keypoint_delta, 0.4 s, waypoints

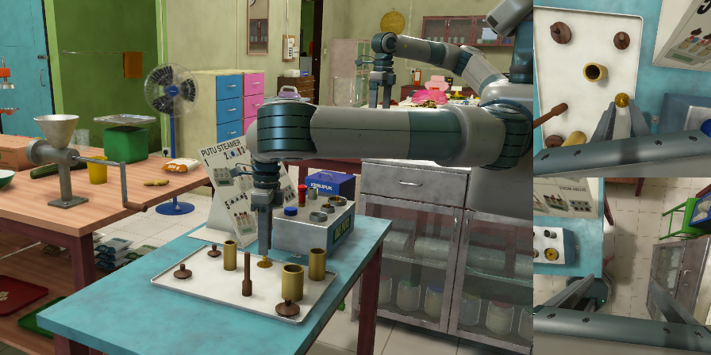R 397 230 1650, 0 100 0, 53 0 85, 128. L 4 496 1135, 0 100 0, 22 0 98, 29. Base. Camera 550, 0 26 97, 100 -2 0

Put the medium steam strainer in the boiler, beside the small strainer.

R500500500500500500500500500 L501520500 B500500500
